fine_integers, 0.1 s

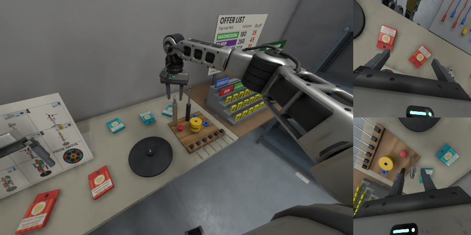R 571 -141 200, 0 0 -100, 44 90 0, 44. L 353 346 162, -36 -21 -91, -50 87 0, 110. Base. Head -16 43. Camera 120 -23 499, 71 -20 -68, -27 -96 0
57055,-14121,20020,-7056,-30596,-15,4429,35294,34648,16225,6984,-26262,1594,11000,0,0,0,-2750,7443

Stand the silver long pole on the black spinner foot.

57059,-14082,17234,-6956,-30624,81,4429,35294,34645,16228,6985,-26261,1595,11000,9,4,0,-2751,7444
